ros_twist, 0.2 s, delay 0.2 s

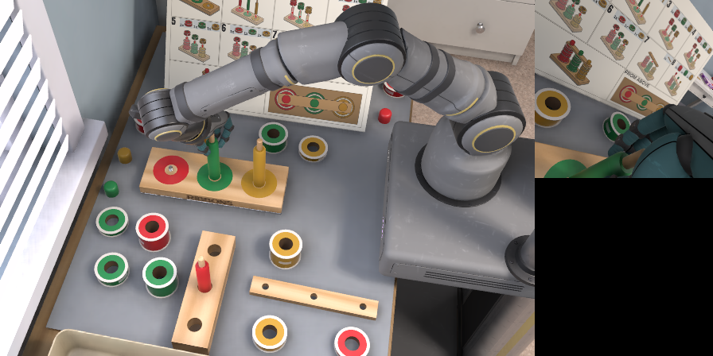R 493 24 895, 1 0 -100, -53 -85 -1, 15, tips 11 24 104, 20 52 105, 5 52 105. Base. Camera 296 720 1848, 8 -56 -83, -99 -16 2

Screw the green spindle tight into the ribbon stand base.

twist: {linear: {x: -0.002, y: -0.002, z: 0.000}, angular: {x: 0.00, y: 0.00, z: -0.07}}
gripper: {position: 0.000}
thumb: {thumb_x: 0.000, thumb_y: 0.000, thumb_z: 0.000}
index: {index_x: 0.000, index_y: 0.000, index_z: 0.000}
middle: {middle_x: 0.000, middle_y: 0.000, middle_z: 0.000}
cmd_vel: {linear: {x: 0.000, y: 0.000}, angular: {z: 0.00}}
